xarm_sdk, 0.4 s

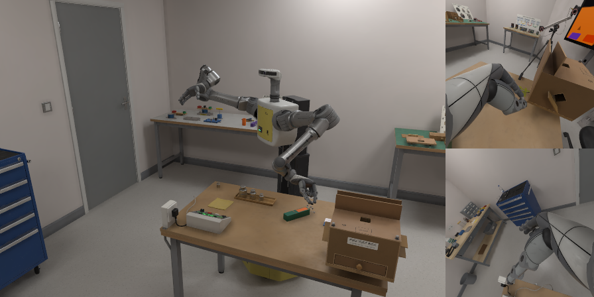R 626 -52 608, 51 73 -46, 72 -65 -23, 104, tips 9 -10 133, 25 112 135, 7 113 135, -11 113 131. L 253 746 215, 12 70 -70, 99 -17 0, 0, tips 17 -39 134, 17 -64 136, 7 -48 74, -11 -45 65. Base. Camera 1143 1932 962, -33 -89 -32, -94 35 -1
right.set_servo_cartesian([626.5, -51.9, 608.3, -153.1, -59.2, 24.4])
right.set_gripper_position(850)
right.move_thumb(8.8, -10.0, 133.1)
right.move_index(24.9, 112.2, 134.9)
right.move_middle(6.5, 112.7, 135.3)
right.move_ring(-11.4, 113.1, 131.3)
left.set_servo_cartesian([252.9, 746.3, 214.7, -180.0, -45.6, 80.3])
left.set_gripper_position(3)
left.move_thumb(16.7, -39.1, 134.2)
left.move_index(17.2, -63.7, 136.1)
left.move_middle(7.1, -47.6, 73.8)
left.move_ring(-11.1, -44.8, 65.2)
base.move(0.0, 0.0, 0.0)

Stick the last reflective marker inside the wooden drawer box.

right.set_servo_cartesian([626.5, -51.9, 608.3, -153.0, -59.2, 24.3])
left.set_servo_cartesian([267.7, 796.7, 298.4, -180.0, -46.0, 83.7])
left.set_gripper_position(0)
left.move_thumb(16.7, -43.3, 133.3)
left.move_index(17.3, -59.8, 134.7)
left.move_middle(7.0, -47.4, 74.3)
left.move_ring(-11.1, -44.8, 65.1)
base.move(0.0, 0.1, 0.0)
